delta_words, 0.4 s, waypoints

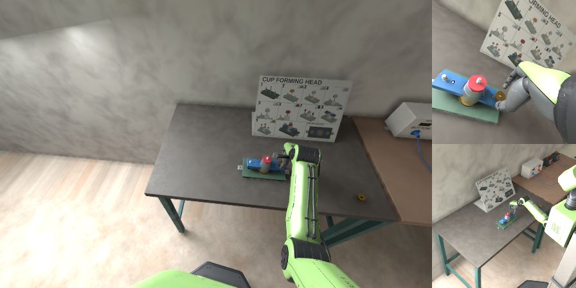R 284 668 435, -3 100 1, 28 0 96, 22, tips 15 21 125, 15 73 125, 6 43 74, -10 40 66. Base. Camera 752, 0 78 62, 100 0 0

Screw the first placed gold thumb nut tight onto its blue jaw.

R left 2 down 13 near 1 tipnear 1 ccw 23 tipright 17 open 1t500499500i499500500m500500500r501500500 B500500500
